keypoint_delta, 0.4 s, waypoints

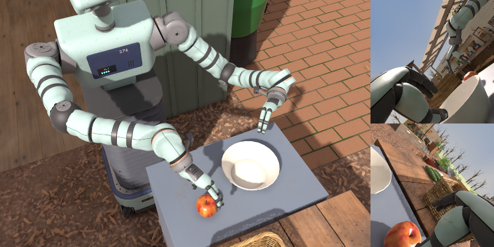R 23 830 419, 17 97 -17, 70 -24 -67, 81, tips 13 -10 103, 18 89 104, 3 90 105. L 210 831 648, -30 67 -68, 27 74 61, 30, tips 12 -18 104, 18 -61 105, 4 -61 105. Camera 931, -4 77 63, 100 5 0

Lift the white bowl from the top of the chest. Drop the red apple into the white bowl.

R500514500t500500500i500500500m500500500 L496516492498496497501503502t500498500i500502500m500500500
